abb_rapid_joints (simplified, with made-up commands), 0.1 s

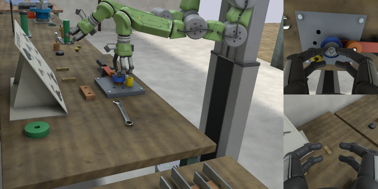R joints -3 1 79 26 125 82 -71, 706 -284 1060, 58 -46 -67, -62 -79 0, 39, tips 19 -27 130, 18 28 130, -18 27 130, -18 -28 130. L joints -23 5 80 15 43 -124 158, 535 5 961, 0 0 -100, 3 -100 0, 23, tips 18 20 131, 18 -20 131, -18 -19 131, -18 19 131. Torso joints 758. Base. Camera 1017 1225 1424, -40 -83 -39, -91 41 7
T_ROB_R: MoveAbsJ [-3.5,0.9,79.1,25.8,124.7,82.3,-70.8], v10, fine, tool0;
T_ROB_R: g_MoveTo 38.5;
T_ROB_R: Set_thumb [18.6,-27.0,130.1];
T_ROB_R: Set_index [18.4,27.5,130.2];
T_ROB_R: Set_middle [-18.4,27.5,130.1];
T_ROB_R: Set_ring [-18.4,-27.8,130.4];
T_ROB_L: MoveAbsJ [-23.1,5.0,79.8,15.1,43.3,-124.3,158.2], v10, fine, tool0;
T_ROB_L: g_MoveTo 23.4;
T_ROB_L: Set_thumb [18.4,19.8,130.9];
T_ROB_L: Set_index [18.4,-19.6,130.7];
T_ROB_L: Set_middle [-18.4,-19.2,130.5];
T_ROB_L: Set_ring [-18.4,19.4,130.7];
Set_torso [757.5];
Set_base [0.0,0.0,0.0];

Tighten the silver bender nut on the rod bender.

T_ROB_R: MoveAbsJ [-3.5,1.0,78.9,26.2,124.6,82.6,-71.0], v20, fine, tool0;
T_ROB_R: Set_index [18.4,27.8,130.1];
T_ROB_R: Set_middle [-18.4,28.3,130.1];
T_ROB_R: Set_ring [-18.4,-27.6,130.3];
T_ROB_L: MoveAbsJ [-23.2,4.6,80.8,14.2,42.9,-123.3,163.2], v40, fine, tool0;
T_ROB_L: g_MoveTo 23.7;
T_ROB_L: Set_thumb [18.4,19.7,130.9];
T_ROB_L: Set_index [18.4,-20.2,130.6];
T_ROB_L: Set_middle [-18.4,-19.3,130.4];
T_ROB_L: Set_ring [-18.4,19.5,130.6];
